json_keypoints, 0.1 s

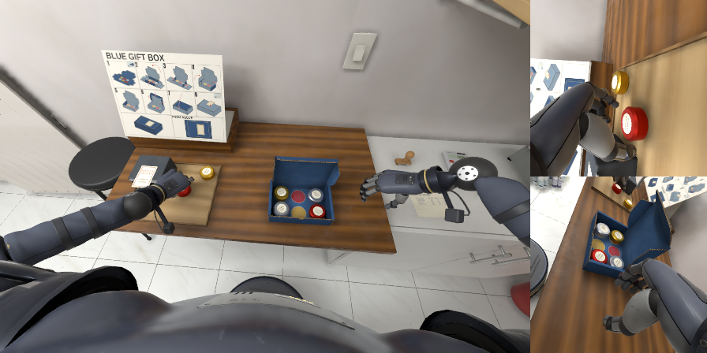R 421 -296 996, 0 0 -100, 30 95 0, 52, tips 15 13 125, 21 80 126, 4 81 126, -13 81 122, -28 83 109. L 450 358 909, 43 37 -82, -74 67 -9, 46, tips 15 -5 125, 15 -88 126, 6 -43 74, -10 -40 66, -22 -39 59. Base. Head 7 57. Camera 120 8 1545, 54 6 -84, 11 -99 0
{"right": {"points": [421.1, -296.6, 1116.2, 409.8, -330.8, 996.2, 431.8, -262.1, 996.2], "thumb": [14.9, 13.4, 124.6], "index": [20.8, 80.2, 125.8], "middle": [4.4, 81.0, 125.9], "ring": [-12.7, 81.0, 121.9], "little": [-27.5, 82.8, 109.4]}, "left": {"points": [398.7, 313.8, 1008.1, 426.1, 379.9, 906.3, 474.9, 335.9, 912.3], "thumb": [14.8, -4.9, 124.6], "index": [15.1, -88.4, 125.6], "middle": [6.3, -43.3, 74.0], "ring": [-9.7, -40.2, 65.8], "little": [-21.7, -39.1, 59.3]}, "base": [0.0, 0.0, 0.000], "head": [0.115, 0.996]}

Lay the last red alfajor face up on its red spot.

{"right": {"points": [421.1, -296.9, 1116.6, 409.9, -331.2, 996.6, 431.9, -262.2, 996.7], "thumb": [14.9, 13.2, 124.6], "index": [20.9, 80.9, 125.8], "middle": [4.4, 80.9, 125.9], "ring": [-12.7, 81.4, 121.9]}, "left": {"points": [398.2, 313.3, 994.9, 425.5, 379.5, 893.0, 474.6, 335.3, 899.1], "thumb": [14.7, -4.8, 124.6], "index": [15.1, -88.6, 125.6], "middle": [6.3, -43.2, 73.6], "ring": [-9.8, -40.2, 65.6], "little": [-21.5, -39.2, 59.3]}, "head": [0.113, 0.995]}
